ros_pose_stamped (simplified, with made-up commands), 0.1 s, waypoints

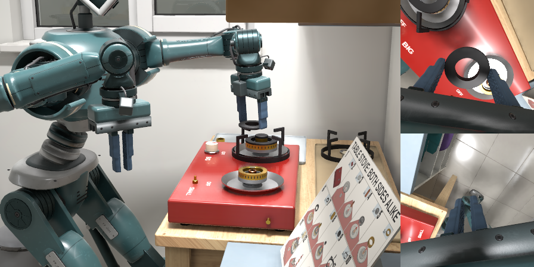R 328 -402 238, 1 0 -100, -65 -76 0, 12. L 454 96 217, 5 10 -99, 81 -59 -2, 73. Base. Camera 856 -1412 602, -33 91 -26, 94 34 -1
right_pose: {position: {x: 0.3277, y: -0.4025, z: 0.2378}, orientation: {x: -0.938, y: 0.347, z: -0.004, w: 0.001}}
right_gripper: {position: 0.0119}
left_pose: {position: {x: 0.4545, y: 0.0963, z: 0.2169}, orientation: {x: -0.891, y: -0.451, z: -0.044, w: 0.032}}
left_gripper: {position: 0.0726}
base: {forward: 0.0000, left: 0.0000, turn_left: 0.000}

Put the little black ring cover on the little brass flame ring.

right_pose: {position: {x: 0.3276, y: -0.4026, z: 0.2375}, orientation: {x: -0.938, y: 0.348, z: -0.002, w: 0.006}}
left_pose: {position: {x: 0.4843, y: 0.0253, z: 0.1834}, orientation: {x: -0.892, y: -0.450, z: -0.036, w: 0.021}}
left_gripper: {position: 0.0678}
